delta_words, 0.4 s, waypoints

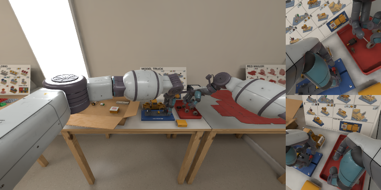R 303 389 578, -53 77 -34, -20 28 94, 10, tips 24 36 134, 26 80 136, 9 54 93. L 180 424 574, 1 100 -9, -1 -9 -100, 22, tips 22 -29 154, 23 -88 155, 9 -54 93. Base. Head 0 28. Camera 469, 0 47 88, 100 0 0

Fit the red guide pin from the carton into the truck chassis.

R close 1t500500500i500501500m500500500 L left 2 near 18 close 1t500500499i500500500m500500499 B500500500
